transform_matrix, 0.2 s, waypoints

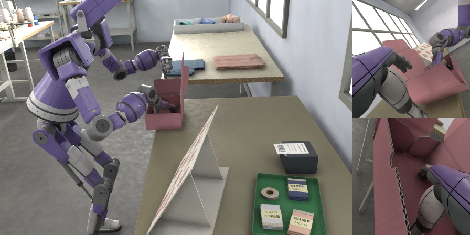R 423 -2 797, 2 2 -100, 57 82 3, 96, tips 15 -37 105, 21 130 107, 4 130 108, -13 131 104. L 426 297 938, 17 -65 -74, -18 72 -67, 94, tips 15 6 124, 24 -102 125, 6 -103 125, -10 -41 66. Base. Camera 627 -1618 1579, -8 90 -43, 100 6 -5
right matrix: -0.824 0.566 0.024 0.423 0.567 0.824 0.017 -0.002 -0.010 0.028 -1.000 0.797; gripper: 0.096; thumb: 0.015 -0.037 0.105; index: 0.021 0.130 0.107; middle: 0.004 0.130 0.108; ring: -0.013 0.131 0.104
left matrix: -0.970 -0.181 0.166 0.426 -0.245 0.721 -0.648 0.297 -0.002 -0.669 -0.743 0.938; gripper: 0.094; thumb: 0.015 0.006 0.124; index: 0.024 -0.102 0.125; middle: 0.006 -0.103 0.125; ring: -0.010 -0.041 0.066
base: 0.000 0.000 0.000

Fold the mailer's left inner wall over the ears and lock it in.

right matrix: -0.827 0.562 -0.001 0.418 0.562 0.827 -0.003 -0.005 -0.001 -0.002 -1.000 0.785; thumb: 0.016 -0.035 0.107; middle: 0.007 0.117 0.114; ring: -0.012 0.130 0.104
left matrix: -0.971 -0.178 0.162 0.428 -0.241 0.722 -0.649 0.308 -0.002 -0.668 -0.744 0.916; gripper: 0.071; thumb: 0.015 -0.008 0.124; index: 0.024 -0.090 0.126; middle: 0.006 -0.090 0.125
